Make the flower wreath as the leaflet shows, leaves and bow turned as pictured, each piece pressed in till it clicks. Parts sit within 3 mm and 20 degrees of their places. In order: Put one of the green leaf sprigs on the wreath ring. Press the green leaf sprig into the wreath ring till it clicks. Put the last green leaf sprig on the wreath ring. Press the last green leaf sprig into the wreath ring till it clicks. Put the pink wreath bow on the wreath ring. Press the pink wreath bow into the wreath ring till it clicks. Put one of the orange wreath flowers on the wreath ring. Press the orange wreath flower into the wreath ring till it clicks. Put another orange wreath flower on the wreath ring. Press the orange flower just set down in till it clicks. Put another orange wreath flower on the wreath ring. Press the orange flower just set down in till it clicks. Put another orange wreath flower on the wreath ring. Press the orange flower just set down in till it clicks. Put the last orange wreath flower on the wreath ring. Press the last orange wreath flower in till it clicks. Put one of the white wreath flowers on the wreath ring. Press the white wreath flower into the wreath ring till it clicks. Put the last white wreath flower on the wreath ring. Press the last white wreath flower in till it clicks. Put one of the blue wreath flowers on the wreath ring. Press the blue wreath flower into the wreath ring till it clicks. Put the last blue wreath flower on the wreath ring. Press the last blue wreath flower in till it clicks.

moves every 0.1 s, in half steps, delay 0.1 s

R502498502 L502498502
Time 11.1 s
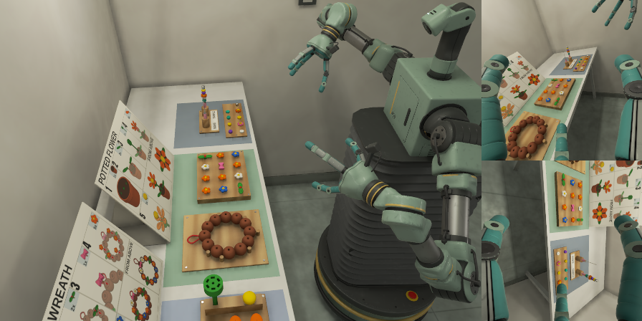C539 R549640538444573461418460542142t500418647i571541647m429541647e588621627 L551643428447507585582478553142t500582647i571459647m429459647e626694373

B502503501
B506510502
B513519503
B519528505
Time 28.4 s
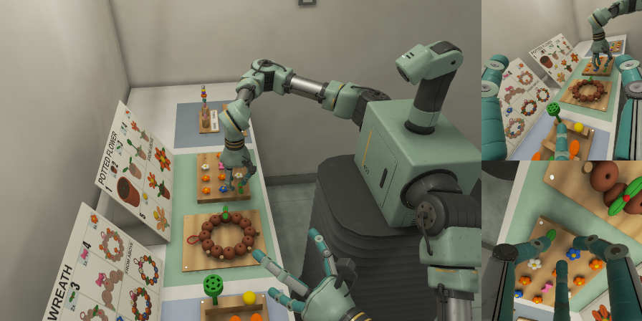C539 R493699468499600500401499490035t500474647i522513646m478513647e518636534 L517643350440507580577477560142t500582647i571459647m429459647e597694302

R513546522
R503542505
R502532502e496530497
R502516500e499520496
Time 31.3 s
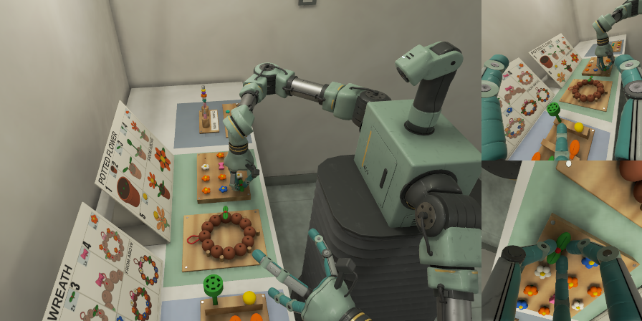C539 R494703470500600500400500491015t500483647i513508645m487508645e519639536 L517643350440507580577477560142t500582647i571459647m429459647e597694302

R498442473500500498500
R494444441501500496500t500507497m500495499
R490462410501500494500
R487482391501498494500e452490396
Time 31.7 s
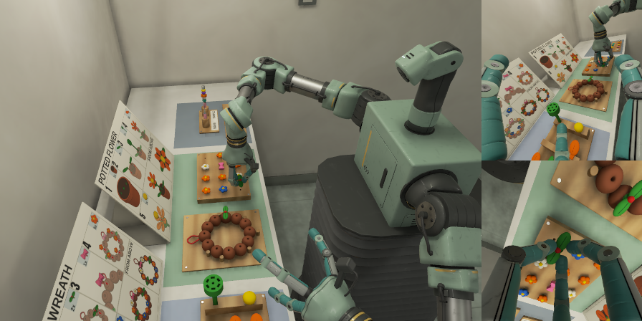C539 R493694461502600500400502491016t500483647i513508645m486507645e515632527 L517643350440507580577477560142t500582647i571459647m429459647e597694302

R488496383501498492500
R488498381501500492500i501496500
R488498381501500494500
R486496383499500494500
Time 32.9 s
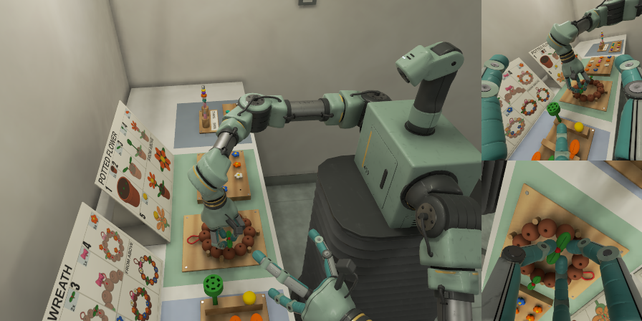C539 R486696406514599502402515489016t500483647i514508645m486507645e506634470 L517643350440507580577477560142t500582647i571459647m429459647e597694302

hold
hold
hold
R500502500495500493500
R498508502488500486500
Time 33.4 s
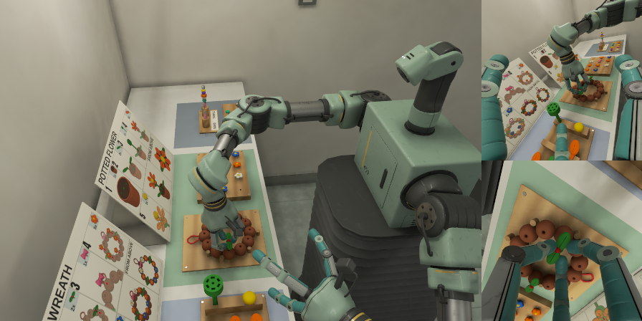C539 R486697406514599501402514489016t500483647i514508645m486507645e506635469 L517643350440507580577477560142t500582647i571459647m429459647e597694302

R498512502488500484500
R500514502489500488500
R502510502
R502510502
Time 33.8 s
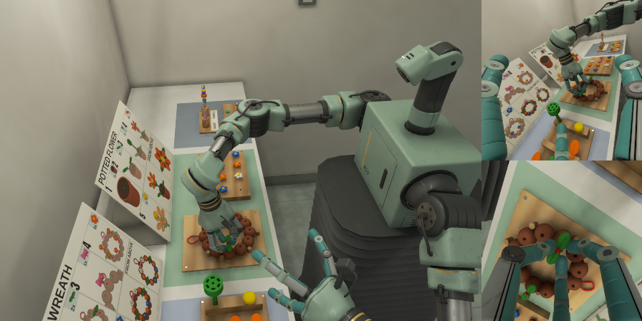C539 R485700405523597494403522488016t500483647i514508645m486507645e506640471 L517643350440507580577477560142t500582647i571459647m429459647e597694302

R502508502
R502508502
R502508502
R502508502
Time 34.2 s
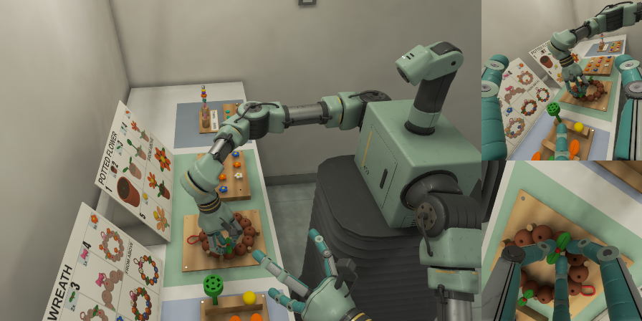C539 R485701405523597494403522488016t500483647i514508645m486507645e506641471 L517643350440507580577477560142t500582647i571459647m429459647e597694302

R504506503
hold
hold
hold
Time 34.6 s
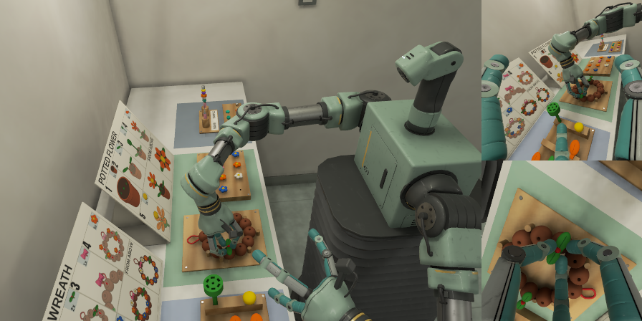C539 R485703405523597494403522488016t500483647i513508645m486507645e506642471 L517643350440507580577477560142t500582647i571459647m429459647e597694302

R502496502t500504499i500498500m500498500
R502494502t500499500i499500500m501500500
R502486502501500506500t500499500i501501500m499501500
R504478501504502515500t500498500i503501500m497501500
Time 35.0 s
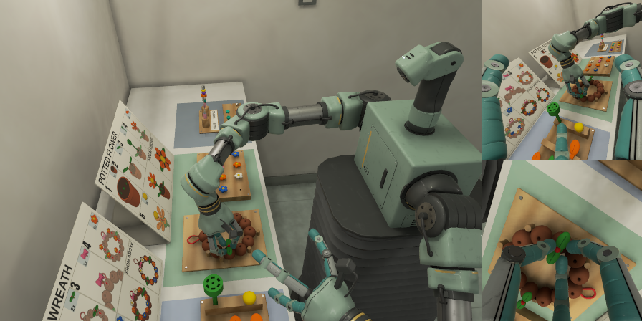C539 R485703405523597494403522488017t500482647i513508645m486508646e506642471 L517643350440507580577477560142t500582647i571459647m429459647e597694302

R504474501505502521500t500497499i505502500m496502500
R502474500507502525500t500494499i506503500m494503500
R490482501507500525500i505502501m495503501
R482490500507500523500t500497500i503502501
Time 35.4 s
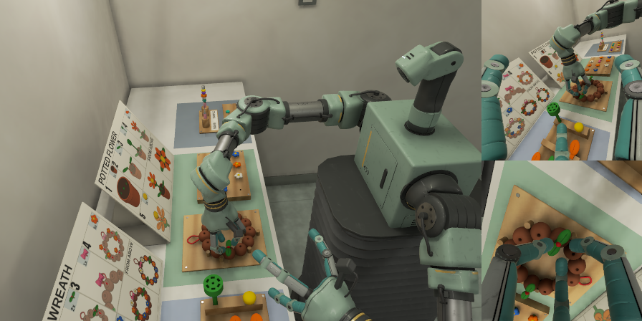C539 R484698405507600498401507490029t500476646i519511645m481511646e506636472 L517643350440507580577477560142t500582647i571459647m429459647e597694302

R482500500504500515500i502501501
R488506500501500508500
R494514501m499501500
R500518502
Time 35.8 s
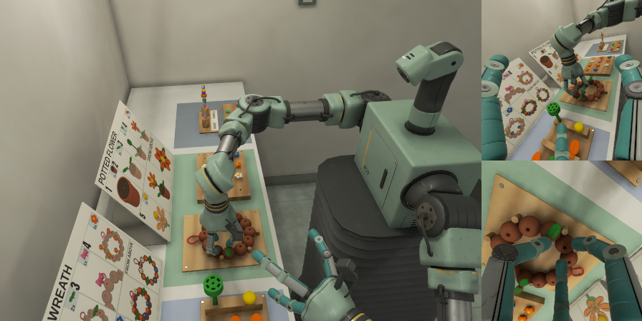C539 R481700405500600500401500490032t500475646i521512646m479512646e506636471 L517643350440507580577477560142t500582647i571459647m429459647e597694302

R502522502
R502522502
R501522504
R499516504
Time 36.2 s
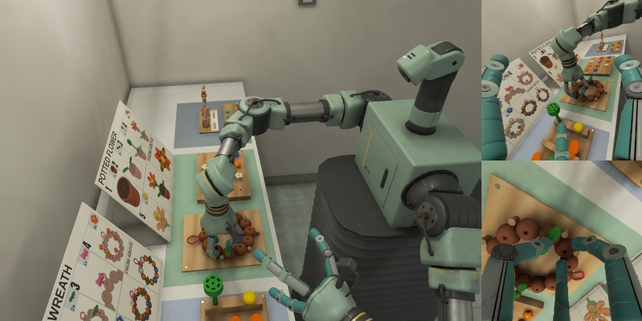C539 R482702404500600500401500489032t500476645i521512646m479512646e506638471 L518643350440507580577478560142t500582647i571459647m429459647e597694302

R497502504t500499502
R497488506t500498502
R498472518500494502500t500498502
R499460534500486502500
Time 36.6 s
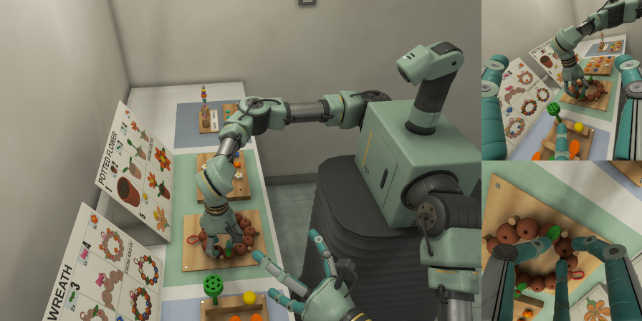C539 R481701405501600500401501489033t500475647i521512646m479512646e506637470 L517644350440507580577477560142t500582647i571459647m429459647e597694302

R500464561500474502500t500501500
R499480581500464500500
R499494593500458500500
R497498596500458500500
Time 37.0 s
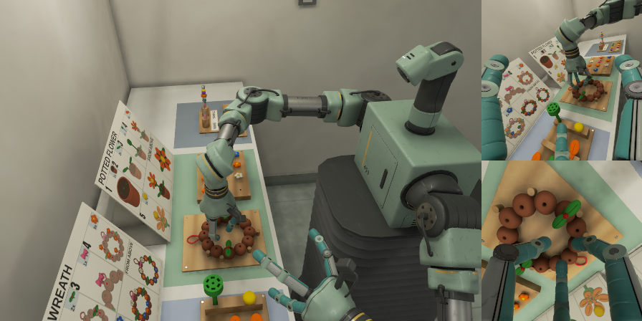C539 R481696416500600500404500472033t500475647i521512646m479512646e505634481 L517643350440507580577477560142t500582647i571459647m429459647e597694302

R497498596500458500500e502522585
R497498596500458500500e507524584
R497500594500456498500e510526578
R497498596502456498500e515524581
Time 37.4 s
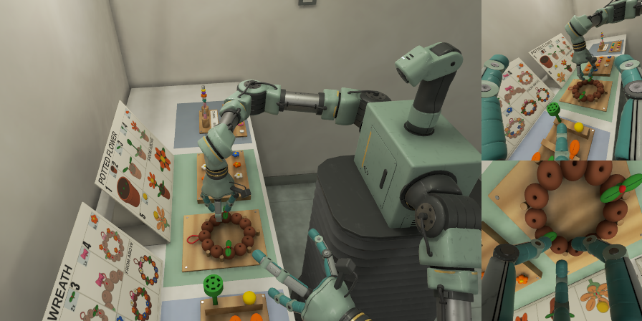C539 R480696434500600499416499446033t500475647i521512646m479512646e505638498 L517643350440507580577477560142t500582647i571459647m429459647e597694302

R497496596502456500500
R499500597500458500500
R497498594500458500500
R497498596500456500500
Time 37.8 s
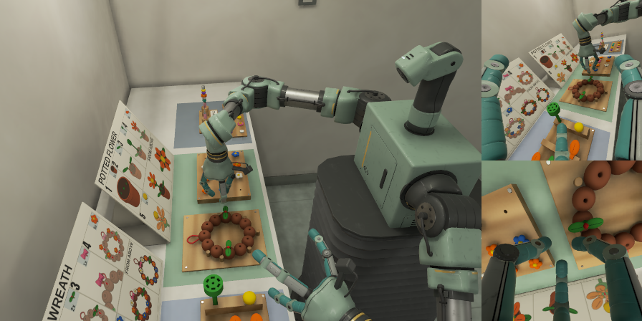C539 R479696454500600500437500422033t500475647i521512646m479512646e510642517 L517643350440507580577477560142t500582647i571459647m429459647e597694302

R497498594502456500500
R497498596500456500500
R497500594500458498500
R497500596500458500500e535528557
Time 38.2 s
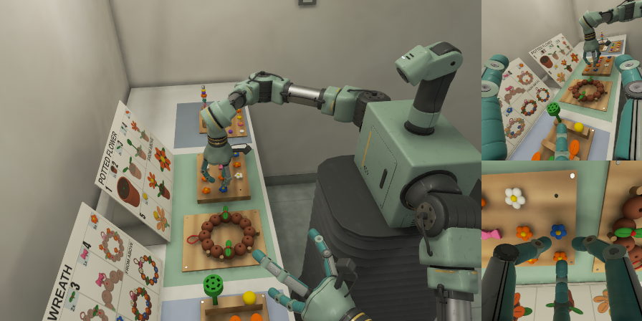C539 R478696470500600500459500409033t500475647i521512646m479512646e515645528 L517643350440507580577477560142t500582647i571459647m429459647e597694302

R497498596502456500500
R497498596502456500500
R497500594500456500500
R498502591500458500500
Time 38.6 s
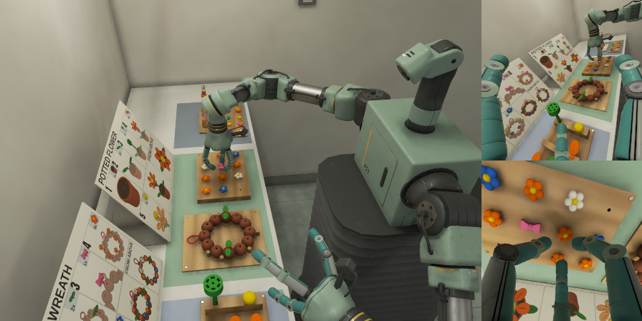C539 R477696488500600500486500401033t500475647i521512646m479512646e522649539 L517643350440507580577477560142t500582647i571459647m429459647e597693303

R499510581500464500500
R500522563502472500500
R501538536502482500500
R500546516
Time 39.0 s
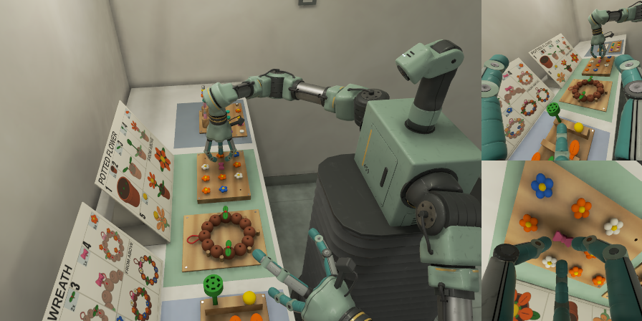C539 R477699502500600500508500400033t500475647i521512646m479512646e529652547 L517643350440507580577477560142t500582647i571459647m429459647e597693303

R501544504
R502534500
R502518500
hold
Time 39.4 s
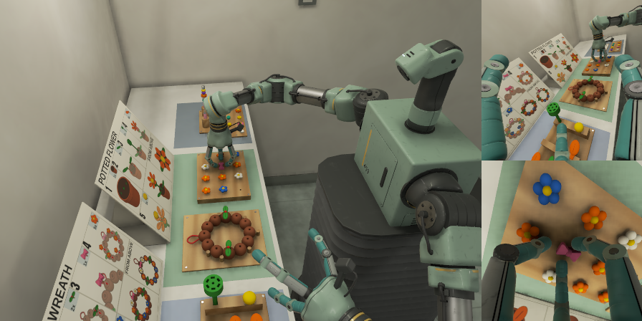C539 R477708503500600501510501401033t500475647i521512646m479512646e530658547 L517643350440507580577477560142t500582647i571459647m429459647e597693303

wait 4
R502498498
hold
hold
hold
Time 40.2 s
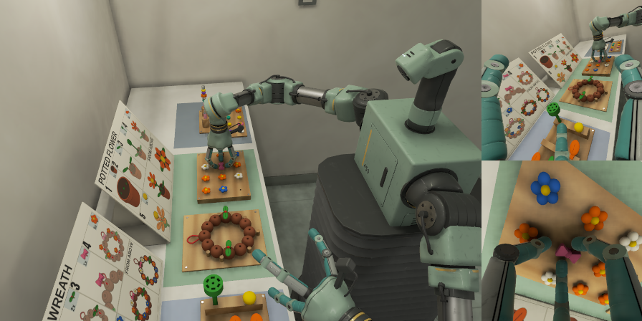C539 R477708503500600501510501401033t500475647i521512646m479512646e530658547 L517643350440507580577477560142t500582647i571459647m429459647e597693303

R502502500t500505499i497498500m503498500
R500504502t500506499i496498500m504498500
R500504502t500506499m504498500
Rt500504500i496498500m504498500
Rt500504500i496498500m504497500
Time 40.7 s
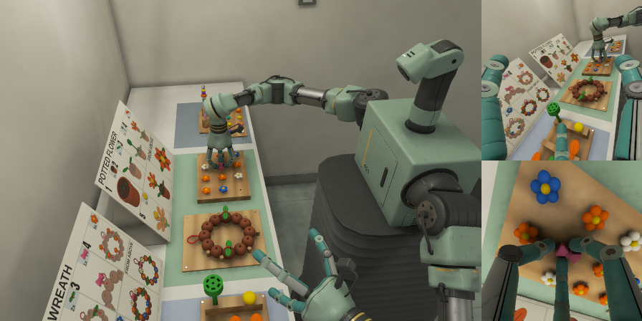C539 R476708502500600500510500400024t500482646i517510646m482511646e530658547 L517643350440507580577477560142t500582647i571459647m429459647e597693303

Rt500504500
Rt500504500i496498500m504498500
Rt500504500m504498500
Rt500504500i497498500m504498500
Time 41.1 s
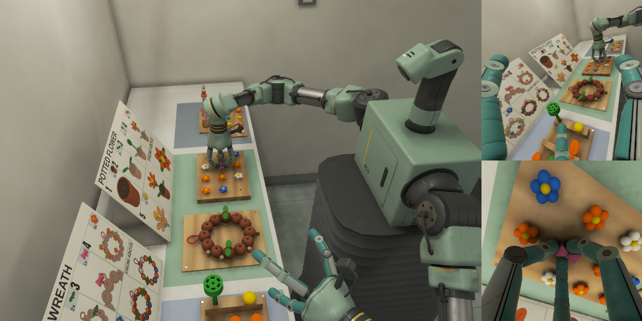C539 R476708502500600500510500400013t500487646i513508646m486508646e530659547 L517643350440507580577477560142t500582647i571459647m429459647e597693303

Rt500502500i501500500m504498500
Rt500501499i498499499m502499499
Rt500504498i494496497m506496497
R504496503t500507497i490494495m508494495
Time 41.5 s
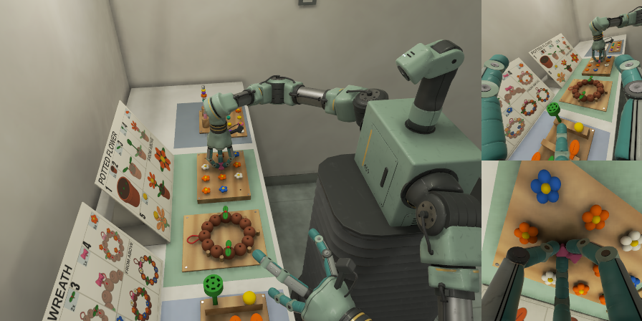C539 R476708502500600500510500400012t500488646i513508646m488508646e530658547 L517643350440507580577477560142t500582647i571459647m429459647e597693303

R504488503
R502478502t500506497
R502470500
R502458500m508496496
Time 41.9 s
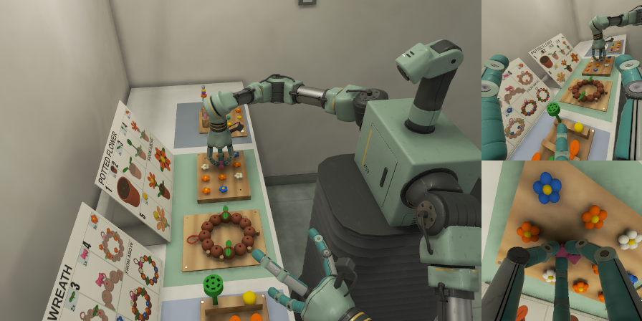C539 R476705503500600501510501401010t500488646i512507646m488507646e530657547 L517643350440507580577477560142t500582647i571459647m429459647e597693303

R501446494
R498440469e475470478
R495444435
R493462404
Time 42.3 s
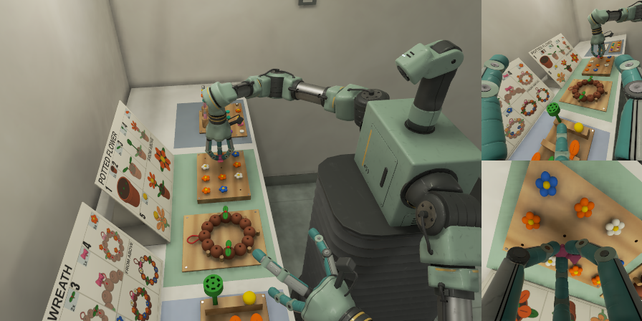C539 R476697499500600500510500400010t500489646i512507646m488507646e528652546 L517643350440507580577478560142t500582647i571459647m429459647e597693303

R489480386
R491494378
R491498376498500500500
R491498378e451500404
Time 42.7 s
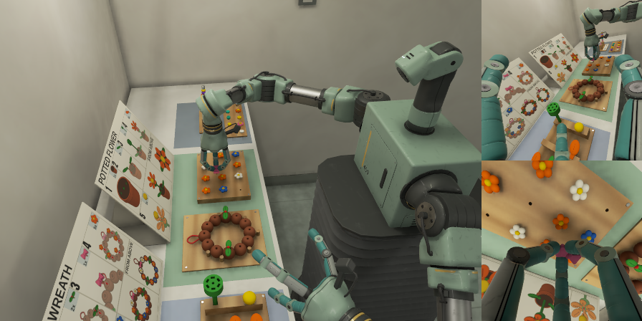C539 R474693478500600501510501401010t500489646i512507646m488507646e518648534 L517643350440507580577477560142t500582647i571459647m429459647e597694302

R491498378e454502397
R491498378e458502391
R489498377e465502388
R489498377
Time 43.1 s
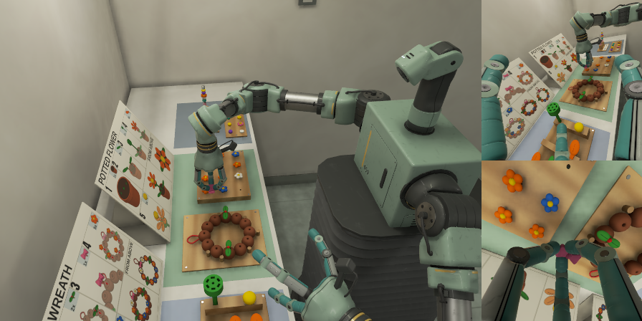C539 R472694454501600500510500401010t500489646i512507646m488507646e509647515 L517643350440507580577477560142t500582647i571459647m429459647e597694302

R490498380
R491496386
R492498396
R494510425
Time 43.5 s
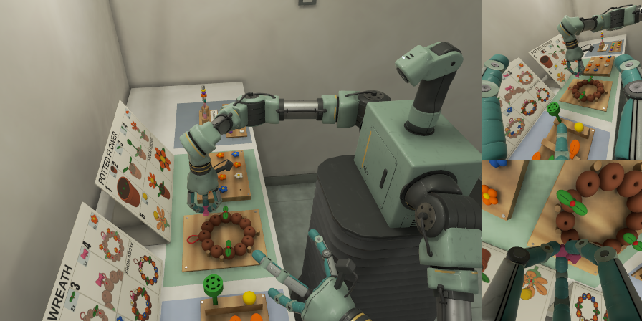C539 R469694429501600500510500400010t500489646i512507646m488507646e504646489 L517643350440507580577477560142t500582647i571459647m429459647e597694302

R498520453
R500518482
hold
hold
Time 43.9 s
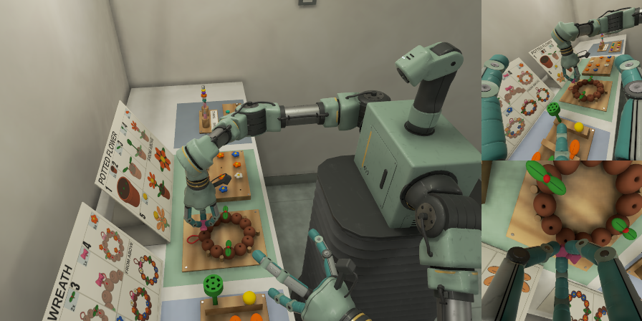C539 R468697423501600500510500400010t500489646i512507646m488507646e505648482 L517643350440507580577477560142t500582647i571459647m429459647e597694302

hold
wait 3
R501498504
hold
hold
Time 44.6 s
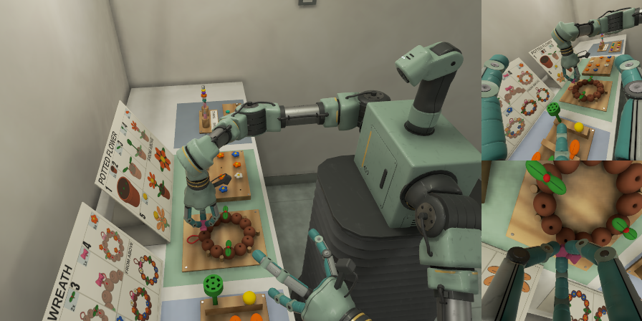C539 R468697423500600500510500401010t500489646i512507646m488507646e505648483 L517643350440507580577477560142t500582647i571459647m429459647e597694302

hold
R502504502
R501514504
R501516504
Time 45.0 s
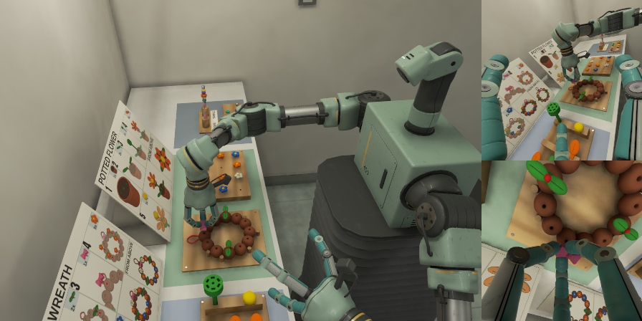C539 R468698423500600500510500401010t500489646i512507646m488507646e505649483 L517643350440507580577477560142t500582647i571459647m429459647e597694302

R501514504
R502510502
R504510503
R504508501
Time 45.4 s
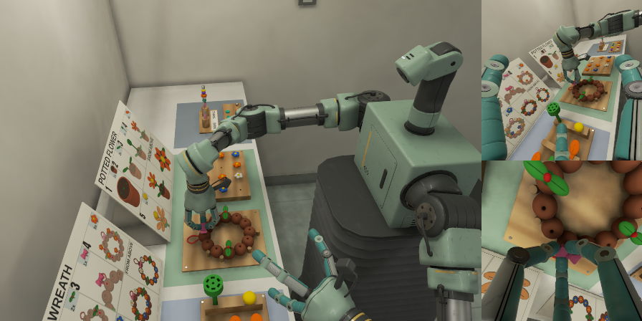C539 R468701423500600500510500401010t500489646i512507646m488507646e505651483 L517643350440507580577477560142t500582647i571459647m429459647e597694302

R502508502
R502506502
hold
hold
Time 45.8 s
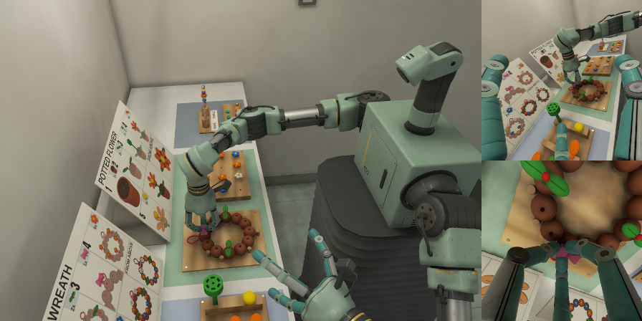C539 R468703423500600500510500400010t500489646i512507646m488507646e505652483 L517643350440507580577477560142t500582647i571459647m429459647e597694302

hold
R502496502t500503498i496498498m504498498
R502494502t500499500i499500500m501500500
R502486502t500499500i501501500m499501500
R504480501t500497500i502501500m498501500
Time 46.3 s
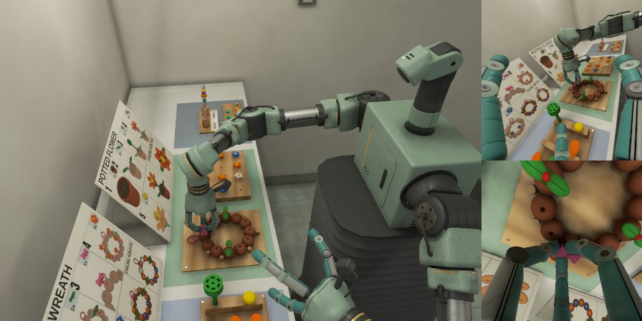C539 R468702423500600500510500401012t500487646i513507646m487507646e505652483 L517643350440507580577477560142t500582647i571459647m429459647e597694302

R504478503t500496500i503502500m497502500
R508480503t500491500i507504500m493504500
R521484507t500488500i509505500m491505500
R533490509e500502516
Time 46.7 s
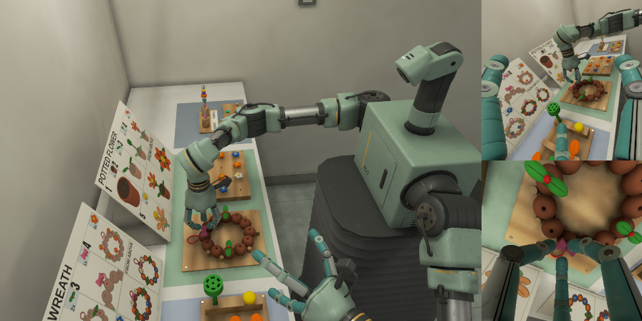C539 R469699423500600500510500400024t500480646i517510646m483510646e505650483 L517643350440507580577477560142t500582647i571459647m429459647e597694302

R533500509
R521508507
R512514504
R504518503
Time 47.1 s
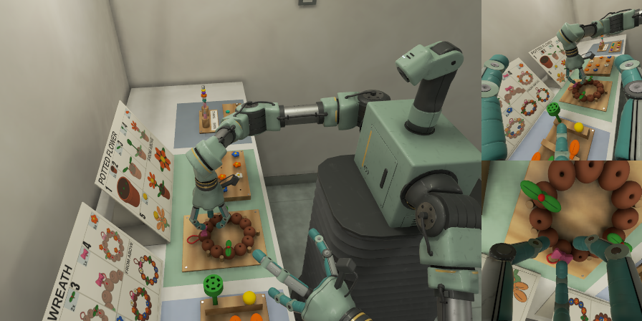C539 R474700424500600500510500401037t500473646i523513646m477513646e505650487 L517643350440507580577477560142t500582647i571459647m429459647e597694302

R502522502
R504524503m499501501
R503522505m497502502
Rm494503504
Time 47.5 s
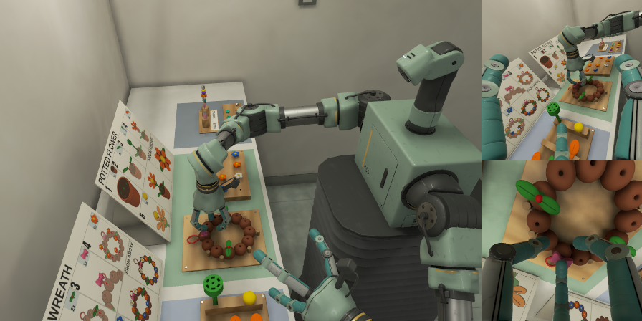C539 R474702424499600499510499400034t500473646i523513646m481511643e505652487 L518643350440507580577477560142t500582647i571459647m429459647e597694302

R501502504m494504505
R501488506502498498500m492505505
R499470520502496498500m491505505
R495458540502492498500m492505503
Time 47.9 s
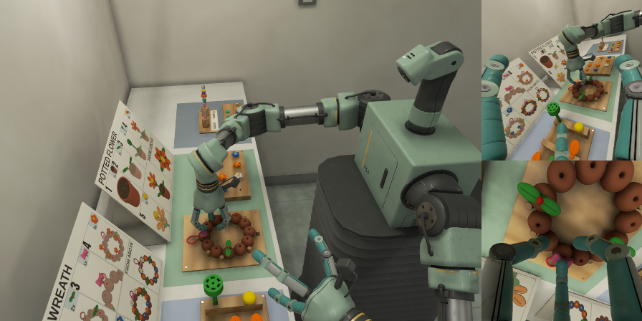C539 R473700425500600500511500401038t500473646i523513646m476514648e505651488 L517644350440507580577477560142t500582647i571459647m429459647e597694302

R488464573500484500500m497501501
R484482601500478500500m502499499
R482496617500476500500m503498498e514522587
R480500618500474500500m503498498
